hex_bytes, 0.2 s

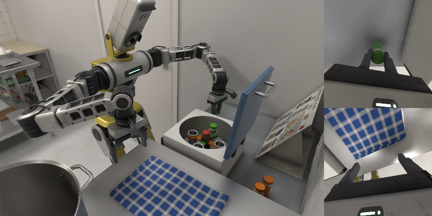R -126 497 556, 0 100 0, -75 0 -66, 110. L 279 620 986, 0 100 0, -79 0 -62, 33. Base. Camera 714, -1 51 86, 100 3 0

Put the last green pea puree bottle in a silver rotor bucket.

80080080080080080000087B8B75F481C7FC841FFF800800800
